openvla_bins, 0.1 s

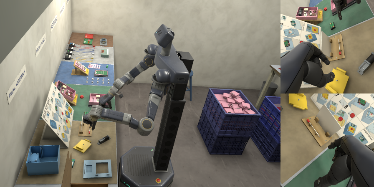R -277 131 1901, -13 83 54, -86 18 -48, 62, tips 15 -6 124, 15 99 126, 7 43 74, -10 41 66, -22 39 60. L -319 219 1633, -13 84 53, 44 53 -73, 11, tips 15 -28 124, 15 -66 125, 7 -43 74, -10 -40 66, -21 -39 60. Base. Camera 1255, 13 -84 -53

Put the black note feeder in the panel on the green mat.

131 140 111 128 123 126 163 128 128 128 128 128 128 128 128 128 128 128 128 128 128 128 128 128 128 128 128 128 30 128 128 128 128 128 128 128 128 128 128 128 128 128 128 128 128 128 128
